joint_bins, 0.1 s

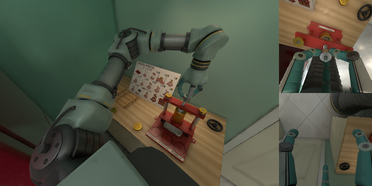R joints 81 59 -67 123 -135 134 126, 399 -289 191, 0 0 -100, 37 93 0, 142, tips 0 -82 147, 71 41 147, -71 41 147. L joints 114 30 -96 97 -106 113 -9, 487 126 293, 0 -1 -100, 78 -62 1, 23, tips 0 20 146, 15 -12 146, -19 -7 146. Torso joints 308. Base. Head 44 39. Camera 88 58 594, 56 53 -64, 69 -72 0

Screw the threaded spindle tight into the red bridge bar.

128 128 128 128 128 128 128 255 128 128 128 128 128 128 128 128 128 128 128 128 128 128 128 128 40 128 140 133 138 114 135 111 125 136 128 128 128 128 128 128
